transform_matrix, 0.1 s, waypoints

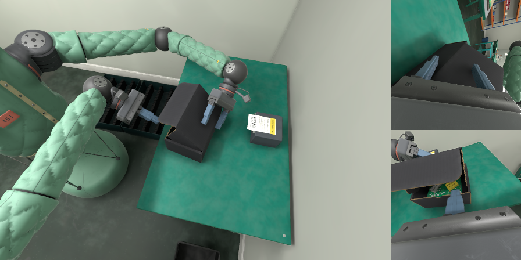R 664 194 161, 86 14 -48, 15 -99 -1, 0. L 846 292 124, -3 -84 -53, -50 -45 74, 80. Base. Camera 937 -53 733, -20 42 -88, 90 44 1
right matrix: 0.478 0.152 0.865 0.664 0.067 -0.988 0.137 0.194 0.876 -0.008 -0.483 0.161; gripper: 0.000
left matrix: 0.866 -0.500 -0.031 0.846 -0.290 -0.450 -0.844 0.292 0.408 0.740 -0.535 0.124; gripper: 0.080
base: 0.000 0.000 0.000

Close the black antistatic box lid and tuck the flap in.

right matrix: 0.494 0.225 0.840 0.660 0.112 -0.974 0.195 0.231 0.862 -0.002 -0.507 0.210
left matrix: 0.867 -0.499 -0.010 0.847 -0.272 -0.455 -0.848 0.292 0.418 0.738 -0.530 0.124
base: -0.001 0.000 0.000
